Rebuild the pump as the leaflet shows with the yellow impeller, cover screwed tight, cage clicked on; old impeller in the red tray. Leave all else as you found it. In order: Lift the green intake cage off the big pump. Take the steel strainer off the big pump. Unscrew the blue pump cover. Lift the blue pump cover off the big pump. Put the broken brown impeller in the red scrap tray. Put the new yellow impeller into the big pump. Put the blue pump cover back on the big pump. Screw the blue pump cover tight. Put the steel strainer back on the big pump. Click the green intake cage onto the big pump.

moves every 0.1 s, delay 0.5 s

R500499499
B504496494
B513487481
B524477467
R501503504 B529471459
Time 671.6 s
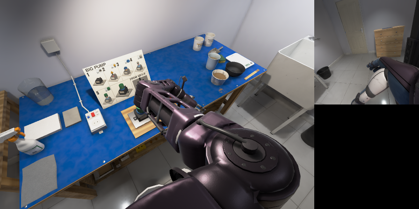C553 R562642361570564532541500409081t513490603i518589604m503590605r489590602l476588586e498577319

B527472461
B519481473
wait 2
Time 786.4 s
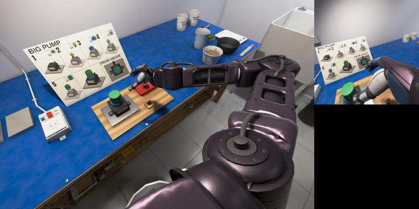C553 R481586347422563498498500600069t513499605i520580605m505580605r491534555l482533550e582555318

hold
hold
R499500500
hold
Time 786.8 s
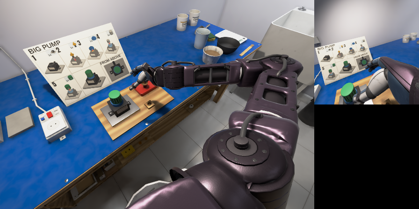C553 R481586347422563498498500600069t513499605i520580605m505580605r491534555l482533550e582555318

hold
R499500499
hold
hold
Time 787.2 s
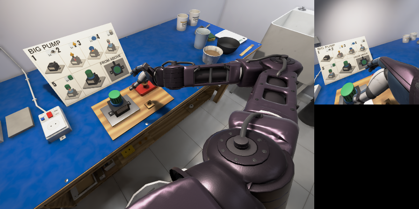C553 R481586347422563498498500600069t513499605i520580605m505580605r491534555l482533550e582555318

done
